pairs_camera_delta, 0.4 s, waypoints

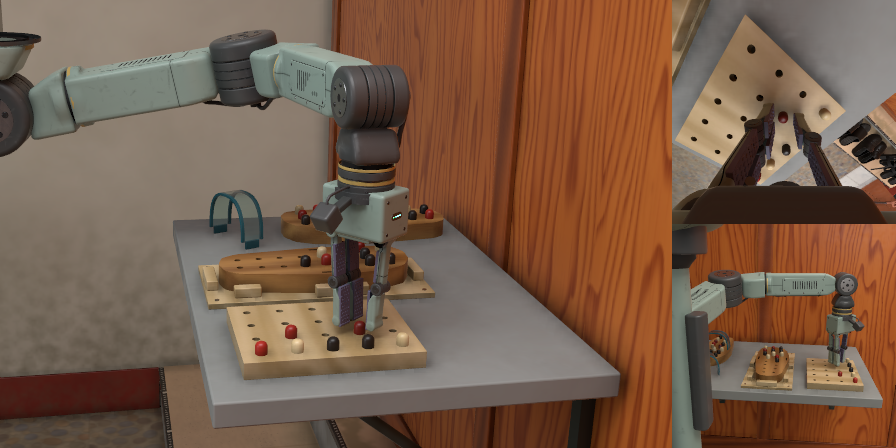R 29 99 1123, -3 96 29, 79 20 -58, 24. Camera 465, 3 -96 -29

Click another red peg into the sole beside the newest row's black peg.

position x=+0 y=+6 z=+1
